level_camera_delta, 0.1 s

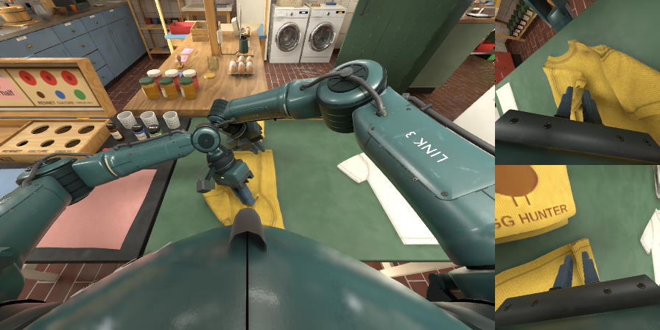R 41 426 431, 54 82 17, 84 -54 -6, 18. L -1 423 225, 45 83 -33, -68 56 48, 18. Base. Head 0 50. Camera 463, 0 77 64, 100 0 0

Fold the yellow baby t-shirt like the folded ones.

R485488497500500500500 L487488505500500500500 B500500500
